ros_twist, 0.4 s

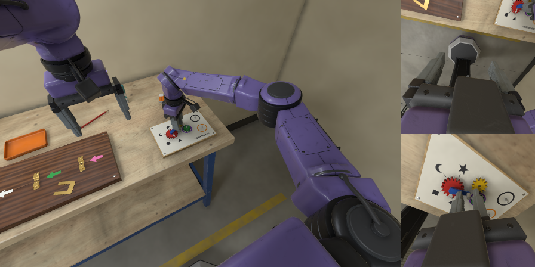R 627 -205 47, 1 0 -100, 68 -74 0, 22. L 478 14 312, 0 0 -100, 0 -100 0, 94. Camera 118 -37 612, 57 -31 -76, -48 -88 0

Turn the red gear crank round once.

right_twist: {linear: {x: -0.006, y: -0.006, z: 0.132}, angular: {x: 0.00, y: 0.00, z: 0.00}}
right_gripper: {position: 0.083}
left_twist: {linear: {x: 0.000, y: 0.000, z: 0.000}, angular: {x: 0.00, y: 0.00, z: 0.00}}
left_gripper: {position: 0.094}
